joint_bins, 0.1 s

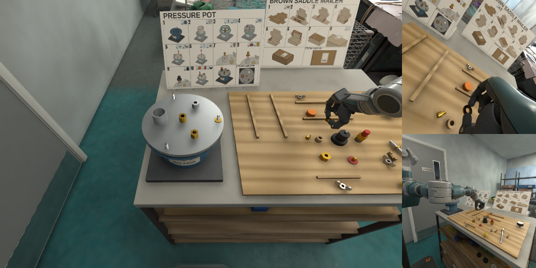R joints 81 85 -85 106 67 -55 35, 523 -406 103, 1 -1 -100, 99 -11 1, 6, tips 18 32 107, 18 61 108, 7 45 63, -10 42 56, -22 42 51. Torso joints 656. Base. Head 0 52. Camera 127 -6 540, 62 0 -79, 0 -100 0

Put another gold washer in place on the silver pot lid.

136 122 121 134 127 125 133 0 128 128 128 128 128 128 128 128 128 128 128 128 128 128 128 128 128 128 128 128 128
